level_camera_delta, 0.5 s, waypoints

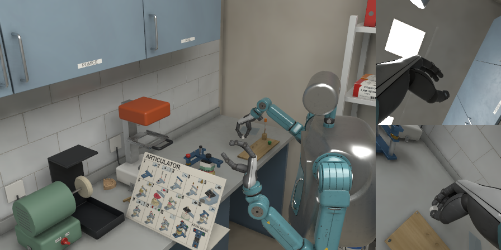R 302 854 1910, 1 100 1, -91 0 41, 9, tips 16 36 123, 24 60 125, 6 59 124. L 130 552 1116, -82 -52 25, -53 84 3, 36, tips 15 -21 124, 24 -72 126, 6 -72 125. Base. Camera 1896, -1 38 92, 100 2 0

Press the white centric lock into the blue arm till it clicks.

R354431386499462501491t502515495i499491497m500493497 L500500500
